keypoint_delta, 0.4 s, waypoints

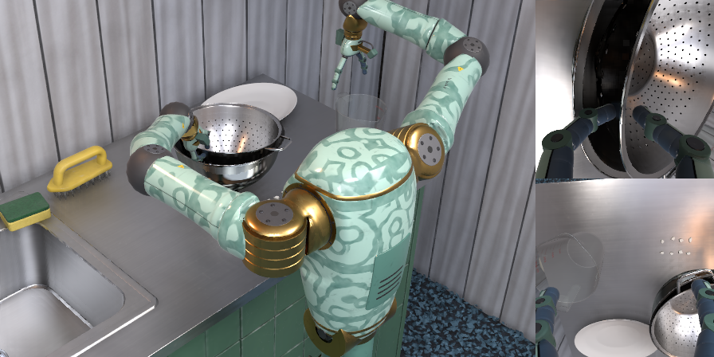R 183 877 1590, 0 100 0, -72 0 -70, 83, tips 0 -50 96, 0 49 97. L -125 1017 1519, 26 80 55, 37 -61 71, 10, tips 0 11 96, 0 -10 97. Camera 1156, 1 58 81, 100 -1 0

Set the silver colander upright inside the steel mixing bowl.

R500500500500500501500500501 L498488496511480522488519477t500514499i500480500
